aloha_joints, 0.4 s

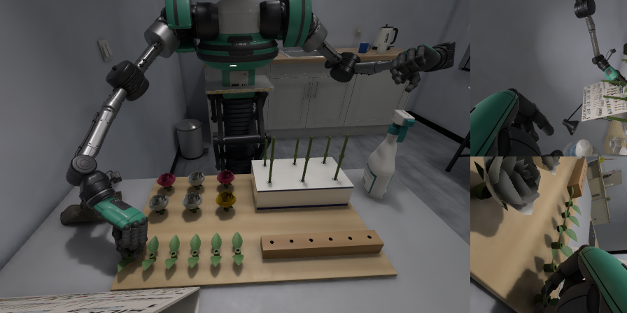R joints 54 36 -57 37 115 -48 -124, 636 -324 812, 52 -7 -85, 14 99 1, 2, tips 15 34 124, 16 58 125, 7 44 72, -10 40 64, -21 39 58. L joints -5 50 31 93 134 -84 -118, 427 388 1111, 73 -51 -45, 24 81 -53, 10, tips 15 -29 124, 15 -65 125, 6 -43 74, -10 -40 66, -22 -39 59. Torso joints 331. Base. Camera 961 -97 1272, -84 6 -54, 9 100 -3
[-0.093, 0.867, 0.548, 1.616, 2.342, -1.460, -2.062, 0.11, 0.015, -0.029, 0.124, 0.015, -0.065, 0.125, 0.006, -0.043, 0.074, -0.010, -0.040, 0.066, -0.022, -0.039, 0.059, 0.937, 0.620, -0.989, 0.644, 1.999, -0.840, -2.156, 0.02, 0.015, 0.034, 0.124, 0.016, 0.058, 0.125, 0.007, 0.044, 0.072, -0.010, 0.040, 0.064, -0.021, 0.039, 0.058, 0.331, 0.000, 0.000, 0.000]

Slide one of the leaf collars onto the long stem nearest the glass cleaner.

[-0.094, 0.867, 0.551, 1.617, 2.343, -1.461, -2.061, 0.10, 0.015, -0.029, 0.124, 0.015, -0.065, 0.125, 0.006, -0.043, 0.074, -0.010, -0.040, 0.066, -0.021, -0.040, 0.058, 0.936, 0.880, -1.087, 1.091, 1.961, -0.761, -1.869, 0.00, 0.016, 0.043, 0.121, 0.018, 0.049, 0.122, 0.007, 0.044, 0.068, -0.010, 0.040, 0.060, -0.021, 0.039, 0.054, 0.330, 0.000, 0.000, 0.000]
